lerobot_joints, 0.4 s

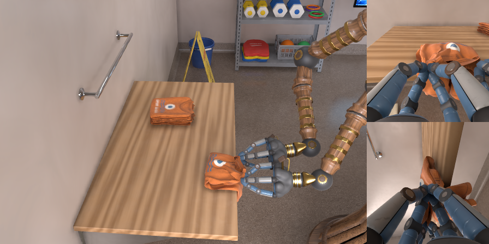R joints 42 52 -143 97 -50 -83 -12, 636 -90 38, 99 9 -14, -16 70 -69, 3, tips 0 -9 181, 10 0 183, -1 13 181, -7 2 182. L joints -84 59 146 96 68 -59 3, 636 46 38, 98 -11 -14, 2 -70 71, 0, tips 0 12 179, 12 -1 180, 0 -7 180, -13 -1 179. Torso joints 456. Base. Camera 784 1135 1080, 7 -82 -57, -100 -6 -3
{"right_j1.pos": 41.7, "right_j2.pos": 52.0, "right_j3.pos": -142.6, "right_j4.pos": 97.1, "right_j5.pos": -50.3, "right_j6.pos": -83.2, "right_j7.pos": -11.8, "right_grip.pos": 1, "right_thumb_x.pos": 0.0, "right_thumb_y.pos": -9.1, "right_thumb_z.pos": 181.5, "right_index_x.pos": 10.4, "right_index_y.pos": -0.5, "right_index_z.pos": 182.8, "right_middle_x.pos": -0.8, "right_middle_y.pos": 13.3, "right_middle_z.pos": 180.6, "right_ring_x.pos": -7.0, "right_ring_y.pos": 1.7, "right_ring_z.pos": 182.5, "left_j1.pos": -83.7, "left_j2.pos": 59.1, "left_j3.pos": 145.7, "left_j4.pos": 95.7, "left_j5.pos": 68.3, "left_j6.pos": -58.7, "left_j7.pos": 2.5, "left_grip.pos": 0, "left_thumb_x.pos": 0.0, "left_thumb_y.pos": 12.4, "left_thumb_z.pos": 179.4, "left_index_x.pos": 11.8, "left_index_y.pos": -1.4, "left_index_z.pos": 179.6, "left_middle_x.pos": -0.4, "left_middle_y.pos": -7.0, "left_middle_z.pos": 179.7, "left_ring_x.pos": -12.6, "left_ring_y.pos": -1.3, "left_ring_z.pos": 178.6, "t1.pos": 455.8, "forward.pos": 0.0, "left.pos": 0.0, "turn_left.pos": 0.0}

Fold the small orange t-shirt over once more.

{"right_j1.pos": 41.7, "right_j2.pos": 52.0, "right_j3.pos": -142.6, "right_j4.pos": 97.1, "right_j5.pos": -50.3, "right_j6.pos": -83.2, "right_j7.pos": -11.8, "right_grip.pos": 0, "right_thumb_x.pos": 0.0, "right_thumb_y.pos": 20.8, "right_thumb_z.pos": 160.9, "right_index_x.pos": -32.3, "right_index_y.pos": 0.2, "right_index_z.pos": 151.0, "right_middle_x.pos": 0.1, "right_middle_y.pos": -25.7, "right_middle_z.pos": 151.6, "right_ring_x.pos": 35.0, "right_ring_y.pos": 0.4, "right_ring_z.pos": 151.9, "left_j1.pos": -83.8, "left_j2.pos": 59.0, "left_j3.pos": 145.8, "left_j4.pos": 95.5, "left_j5.pos": 68.7, "left_j6.pos": -58.8, "left_j7.pos": 2.0, "left_grip.pos": 12, "left_thumb_x.pos": 0.0, "left_thumb_y.pos": 35.4, "left_thumb_z.pos": 180.4, "left_index_x.pos": 33.8, "left_index_y.pos": -0.4, "left_index_z.pos": 181.6, "left_middle_x.pos": -0.4, "left_middle_y.pos": -30.0, "left_middle_z.pos": 181.7, "left_ring_x.pos": -31.6, "left_ring_y.pos": -0.3, "left_ring_z.pos": 178.6, "t1.pos": 455.8, "forward.pos": -0.2, "left.pos": 0.0, "turn_left.pos": 0.0}
